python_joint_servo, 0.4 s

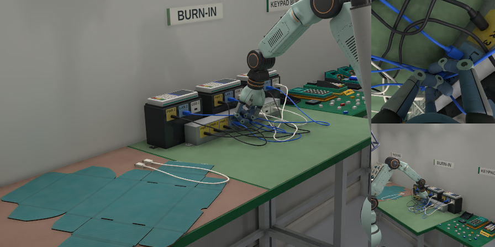R joints 5 17 102 5 33 -8, 533 -43 825, 27 0 -96, 96 0 27, 15, tips 0 27 99, 8 -5 125, -9 -5 125. Torso joints 110. Base. Camera -580 1333 1338, 69 -67 -27, -70 -71 -6
arm.servo_j([0.093, 0.290, 1.781, 0.082, 0.582, -0.147])
arm.gripper.move(0.015)
arm.move_thumb(0.000, 0.027, 0.099)
arm.move_index(0.008, -0.005, 0.125)
arm.move_middle(-0.009, -0.005, 0.125)
torso.move(0.110)
base.move(0.000, 0.000, 0.000)

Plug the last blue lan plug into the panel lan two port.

arm.servo_j([0.095, 0.282, 1.793, 0.086, 0.578, -0.153])
arm.gripper.move(0.000)
arm.move_thumb(0.000, 0.028, 0.099)
arm.move_index(0.001, 0.002, 0.124)
arm.move_middle(-0.001, 0.002, 0.125)
